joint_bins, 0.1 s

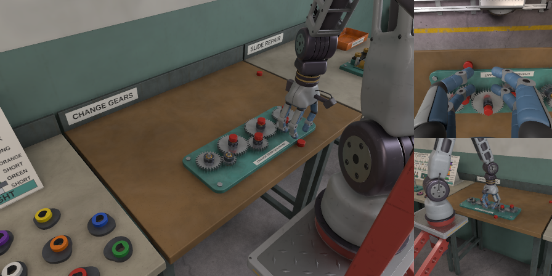R joints 32 16 142 2 22 -124, 548 -175 81, 1 1 -100, -2 100 1, 31, tips 19 -24 147, 18 23 147, -18 23 146, -18 -23 147. Torso joints 450. Base. Camera 169 477 608, 60 -50 -62, -64 -76 0

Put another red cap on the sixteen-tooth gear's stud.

135 135 128 128 122 121 63 128 128 128 128 128 128 128 128 128 128 128 128 128 128 128 128
